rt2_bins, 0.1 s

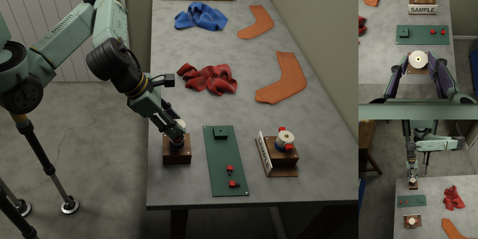R 656 -99 134, 58 0 -81, 0 -100 0, 45. Base. Camera 621 -600 683, 6 68 -73, 100 -5 4

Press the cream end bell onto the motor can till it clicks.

0 128 128 128 128 128 128 179 128 128 128
